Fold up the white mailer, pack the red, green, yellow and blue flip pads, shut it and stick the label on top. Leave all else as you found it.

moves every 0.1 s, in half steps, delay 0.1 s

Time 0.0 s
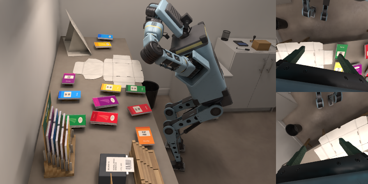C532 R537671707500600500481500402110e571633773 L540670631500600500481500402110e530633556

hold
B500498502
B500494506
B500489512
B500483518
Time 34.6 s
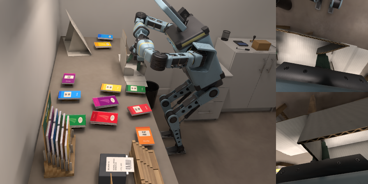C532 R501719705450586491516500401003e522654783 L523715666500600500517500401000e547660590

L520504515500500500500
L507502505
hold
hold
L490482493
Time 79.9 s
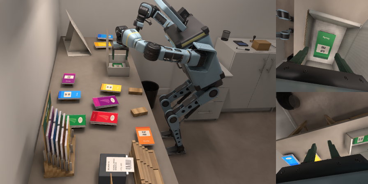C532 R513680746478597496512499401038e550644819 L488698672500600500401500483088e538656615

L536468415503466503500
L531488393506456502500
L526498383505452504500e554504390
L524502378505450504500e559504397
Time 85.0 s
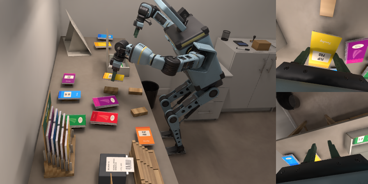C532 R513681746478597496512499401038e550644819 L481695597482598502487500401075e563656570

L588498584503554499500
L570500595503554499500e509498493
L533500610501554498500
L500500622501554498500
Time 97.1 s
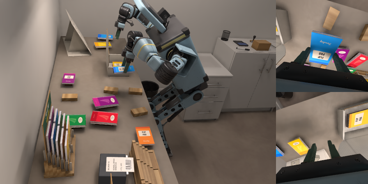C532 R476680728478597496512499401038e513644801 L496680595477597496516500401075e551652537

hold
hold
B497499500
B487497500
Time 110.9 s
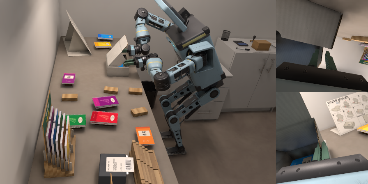C532 R480695697401512493494507600002e522640759 L496697648404520481520504402022e556689581

L526494455507498457500e524482465
L518484438507500449538
L507470453497514457500
L499458476486532468500
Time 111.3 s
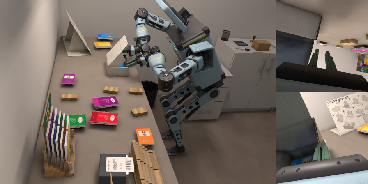C532 R480695697401512493494507600002e522640759 L500694639413547483520501402029e560685575

L493440482476550470500
L492424479471562466500
L492418479467568464500
L489422484466570463500e510422491
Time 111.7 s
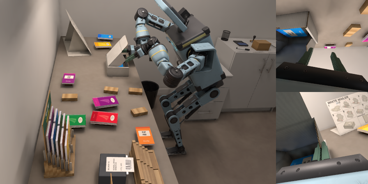C532 R480695697401512493494507600002e522640759 L499680634424565504479482404060e568672565

L484424491468570462500e491418511
Re500498500 L473434508469566465500e463426541
L460446526469564467500
L454456541469562467500
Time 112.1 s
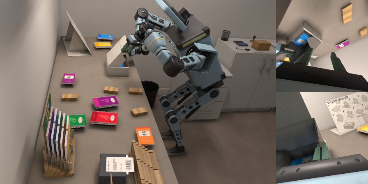C532 R480695697401512494494507600002e522640759 L493663635454587519426474438060e562653572

L455462565471556470500
L458474587474550474500
L467490608480540481500
L477500614485530485500
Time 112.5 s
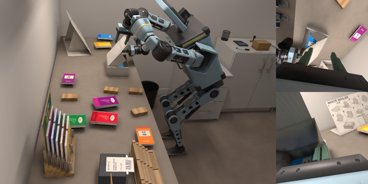C532 R480695697401512493494507600002e522640759 L485657653479597515405483475060e547642599

L486504594491518492500e474476600
L493506567494508498500
L512514533498502499500
L530526515
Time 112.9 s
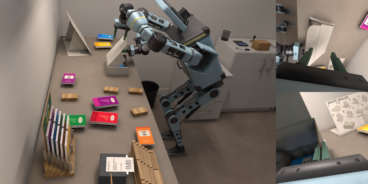C532 R480695697401512494494507600002e522640759 L484658668484598511402486485060e543639613

L535536504502500501500
L531544504
L523552503
R497500501 L512556503
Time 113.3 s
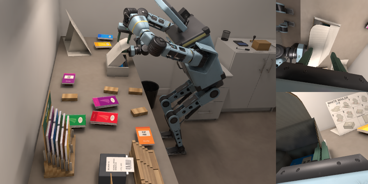C532 R480695697401511494494507600002e522640759 L491666670484598512402486485060e543644608

L500554500
L488550497
L480546496e498516495
L474540495
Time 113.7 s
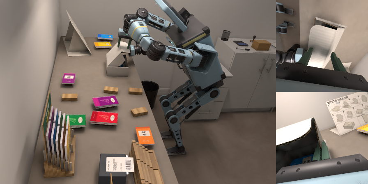C532 R479695698401512494495506600002e522640759 L491676670485598512402487485061e542650605

L472530494499500502500
L474524495499500502488
L486514498
L500510500
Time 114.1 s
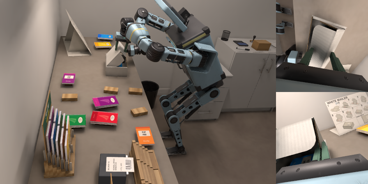C532 R479695698401512495495506600002e522640759 L486681669484598512402486485051e542652606

L504510500500500500497
hold
hold
R501498498499500497520
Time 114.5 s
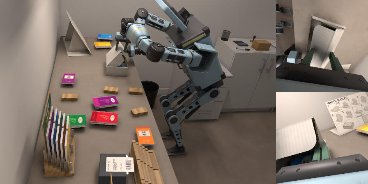C532 R479695698401511495495506600002e522640758 L487681669483598512402485485051e542652605

hold
R500500500
hold
R502504501501498498500
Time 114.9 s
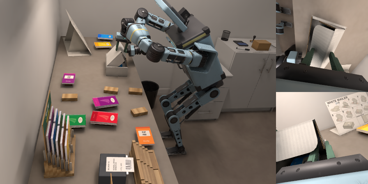C532 R480695697401512495495507600022e522640759 L487681669484598512402485485050e542652605

R519512506503496497500
R538520512506494492500
R545518517505496483500
R536510527505500474500
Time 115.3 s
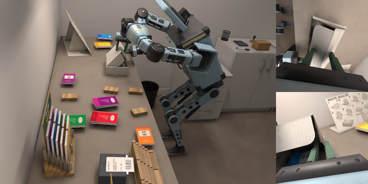C532 R486698700402519492492504600022e522640761 L487681669484598512402485485050e542652605

R515498552507502457500
R499486567509498447500e545468634 L498506499500500500500
R498482551515486465500e539498621 L504514502498500510500
R498486525525472493500e523526584 L512524503495500522500
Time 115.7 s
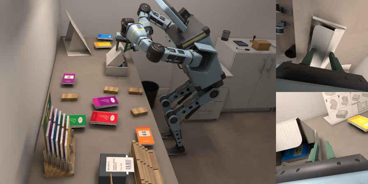C532 R488696710411546492492501600022e527635778 L487682669483598511402484485050e542653605

R494484513542454509500e526518570 L517532501496500529500
R494480515554440517500e543492573 L517534501495500533500
R497476518560430517500e562470574 L517538501493500536500
R498476519564428519500e568466570 L516540503494500539500
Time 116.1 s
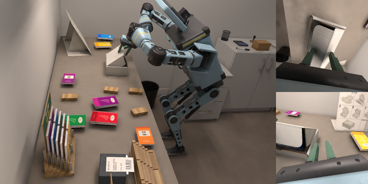C532 R488693714414546475458468585022e534637795 L491687670461592508409462486049e544655598

R499480517556436517500e562468553 L513536501495502533500
R500486515546446513500e551476539 L508528501496502524500
R498488514541452511500e540500539 L506522502497500518505
R499488513539456510500e530522541 L506516502499500506500
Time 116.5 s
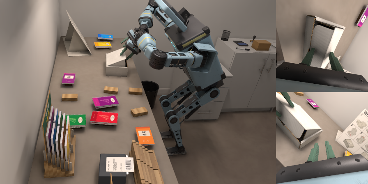C532 R488689717424550458435436540022e547630807 L494694670441581505419442488049e546659593

R501488513537458509500e525524537 L506510502501500492500
R502490512537458509500e519520528 L506506501504500480500
R501490513536458511500e515520522 L508504501504500476511
R501490513536458511500e512518518 L510506502504500476500
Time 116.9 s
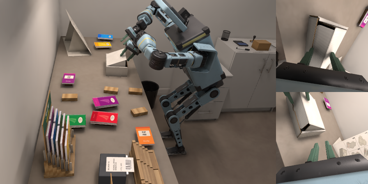C532 R488686720435558451433425500022e553635815 L495696670446584506416447487062e546659593

R500490515536458511500e509510510 L510502502504500476500
R500490515537458509500e503510508 L512504503504502476500
R502490516539456510500e498518506 L510506502504500480504
R504490517541452511500e491526505 L510514502503500488500
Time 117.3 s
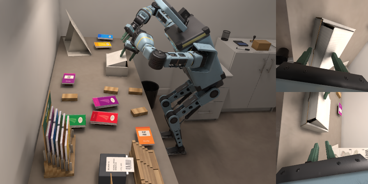C532 R488684723446567449445426461022e555638818 L497696671461592508408463486071e545660594

R503490519545448513500e485528500 L511522500
R501488518540452513500e483522495 L511526500
R500492515535460511500e483520495 L508530501
R500494511524474506500e486516496 L504530500
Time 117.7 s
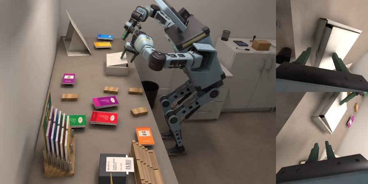C532 R488681727457578454471440425022e552643818 L499700671464593509407465486071e545662594

R499498506512488503500 L503528499
L502524501
L500516500
L500510500
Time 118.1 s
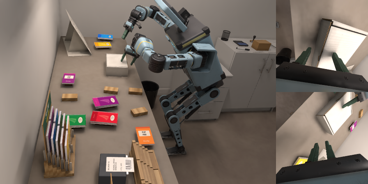C532 R488681728459580457479446419022e551645817 L499706671464593509407465486071e545665593

hold
hold
hold
L499486497
R500500496498500499508 L500466496
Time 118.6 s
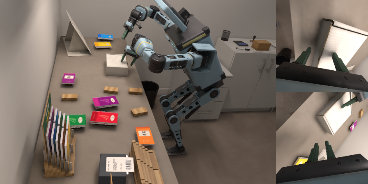C532 R488681728459580457479446419022e551645817 L499706671464593509407465486071e545665593

R498500475493498501500 L500438485
R495500446485498500500e473514482 L504420471
R490500407476496501500 L518422449499498497500
R485500378467494501500 L533438429495498496500e535462448
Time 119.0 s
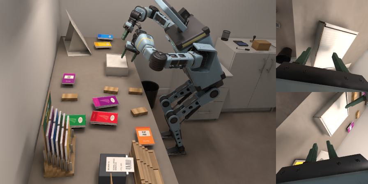C532 R488681723459578452480441422030e548646815 L500695668464593509407466486070e546660591

R486498361462492503500 L548460414494498493500
R485498358460492502500 L560478406495498491500
R485498358460494502500e442518427 L566488402495498491500
R485496358460494502500e443524419 L567488400494498493500
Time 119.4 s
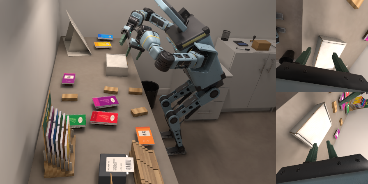C532 R484681691462560429485421441030e532650799 L511685648469595505406470486070e559655574

R488496360460492502500e447534416 L568488398493498491500
R489496369461492500500 L565488399493498491500
R490498398469494502500 L564488401493498491500
R491498431480498502500 L562488407495498491500
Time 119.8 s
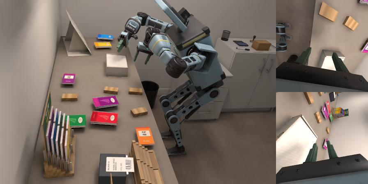C532 R481680663466537414488407465030e522659781 L525682626474596500405474486070e576656560

R495498465488500502500 L549490427494498493500
L534494451
L517498477
R499500502 L505500493499500497500
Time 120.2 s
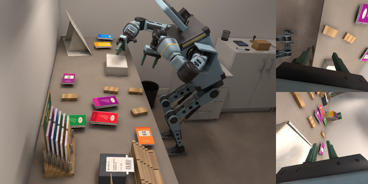C532 R480680656466531411489405471030e521663778 L534680612477597497404477486070e587657554

hold
hold
hold
hold
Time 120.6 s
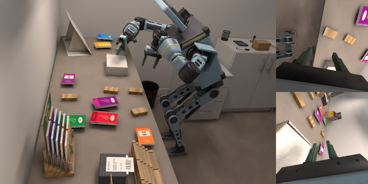C532 R480680656466531411489405471030e521663778 L534680611478598497404478486070e586657554

B501501500
B502503502
B504506504
L499500497 B505509506
Le505494498 B507512508
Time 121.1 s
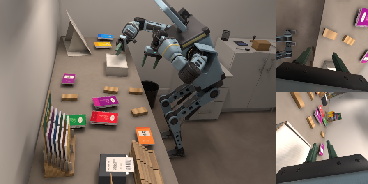C532 R479680653466531411489405471030e520663776 L534680609478597496404478485070e587657552

B509515511
B511518513
B512521514
B514523515
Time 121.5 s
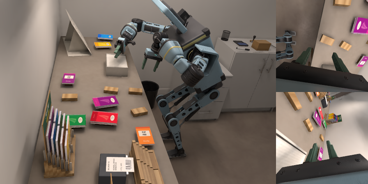C532 R478680641469531410490405471030e515663766 L534680598478597496404478482070e589656544

B515526517
B516528520
B518531521
B519533522
